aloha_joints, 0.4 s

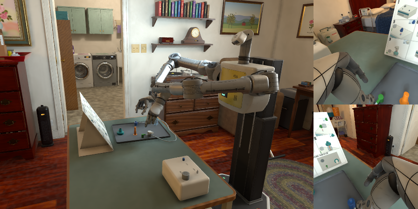R joints 60 89 -81 119 -154 54 -35, 586 -420 96, 49 33 -81, 55 -83 0, 22, tips 14 24 134, 16 77 135, 7 47 80, -11 44 71. L joints 90 2 -83 68 -129 98 -31, 613 -168 105, 32 -19 -93, -52 -85 0, 17, tips 15 -27 134, 16 -74 135, 7 -47 81, -11 -43 71. Torso joints 663. Base. Camera 1033 1076 658, -34 -89 -31, -93 36 2
[1.575, 0.038, -1.442, 1.182, -2.246, 1.717, -0.539, 0.17, 0.015, -0.027, 0.134, 0.016, -0.074, 0.135, 0.007, -0.047, 0.081, -0.011, -0.043, 0.071, 1.042, 1.554, -1.421, 2.082, -2.685, 0.940, -0.605, 0.21, 0.014, 0.024, 0.134, 0.016, 0.077, 0.135, 0.007, 0.047, 0.080, -0.011, 0.044, 0.071, 0.663, 0.000, 0.000, 0.000]

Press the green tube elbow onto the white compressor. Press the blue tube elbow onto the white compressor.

[1.526, -0.014, -1.470, 1.071, -2.289, 1.642, -0.561, 0.16, 0.014, -0.027, 0.134, 0.016, -0.074, 0.135, 0.007, -0.046, 0.080, -0.011, -0.043, 0.071, 1.004, 1.443, -1.416, 2.010, -2.749, 0.979, -0.570, 0.20, 0.014, 0.024, 0.134, 0.016, 0.077, 0.136, 0.006, 0.047, 0.080, -0.011, 0.043, 0.072, 0.655, 0.000, 0.000, 0.000]
